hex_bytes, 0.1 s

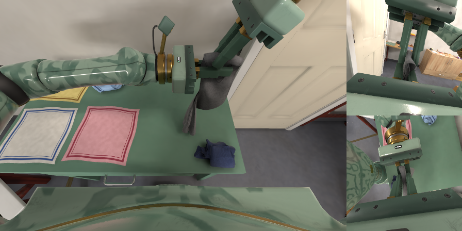R 95 180 242, -42 91 0, 1 0 100, 13. L 119 208 242, 100 0 -1, -1 -1 -100, 7. Base. Head 0 60. Camera 1303, 0 87 50, 100 0 0

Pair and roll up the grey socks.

8028027FC800800800DE7800800800800800800FF0800800800800800
